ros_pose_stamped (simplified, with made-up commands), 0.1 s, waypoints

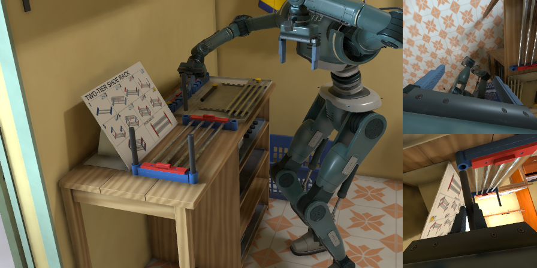R 566 -187 154, 52 69 -50, -80 60 0, 17. L 300 279 352, -1 0 -100, 48 -88 0, 110. Base. Camera 962 1593 784, -22 -88 -42, -96 27 -5
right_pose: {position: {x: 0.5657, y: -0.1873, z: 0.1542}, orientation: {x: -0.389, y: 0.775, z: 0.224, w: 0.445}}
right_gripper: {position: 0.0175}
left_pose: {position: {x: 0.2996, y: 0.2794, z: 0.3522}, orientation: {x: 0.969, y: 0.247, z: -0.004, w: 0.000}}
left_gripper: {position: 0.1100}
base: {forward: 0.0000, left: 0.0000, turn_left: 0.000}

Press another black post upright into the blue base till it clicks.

right_pose: {position: {x: 0.5649, y: -0.1878, z: 0.1540}, orientation: {x: -0.391, y: 0.779, z: 0.221, w: 0.437}}
right_gripper: {position: 0.0085}
left_pose: {position: {x: 0.2999, y: 0.2793, z: 0.3520}, orientation: {x: 0.969, y: 0.247, z: -0.004, w: 0.000}}
base: {forward: -0.0002, left: -0.0001, turn_left: 0.000}
